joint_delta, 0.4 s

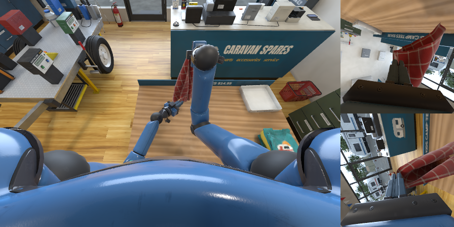R joints -17 32 130 -15 -103 -85, 614 -114 523, 86 0 -50, -50 0 -86, 2. L joints -24 -4 99 48 -29 -45, 537 -74 208, 68 -70 -24, 70 71 -8, 6. Torso joints 767. Base. Head 0 62. Camera 95 0 873, 47 0 -88, 0 -100 0

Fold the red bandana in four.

R500500500500501500498 L500500500500500500494 B500500500
